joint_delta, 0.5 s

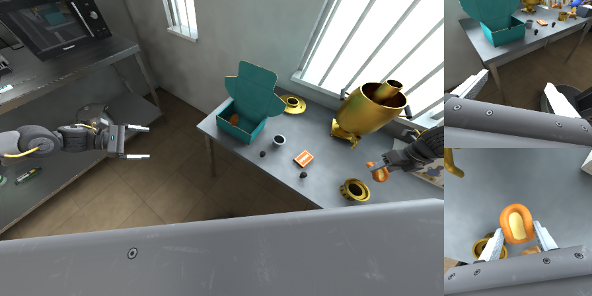R joints 90 93 -105 93 -74 -2 -83, 308 -670 874, 2 -1 -100, -12 -99 1, 56. L joints 82 69 -112 107 -15 29 -136, 480 268 936, 18 -86 -48, -98 -10 -18, 110. Torso joints 744. Base. Camera 119 -6 1426, 53 -5 -85, -9 -100 0

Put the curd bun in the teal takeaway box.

R506385484619512472536499 L496498499497504500497500 T503 B500500500
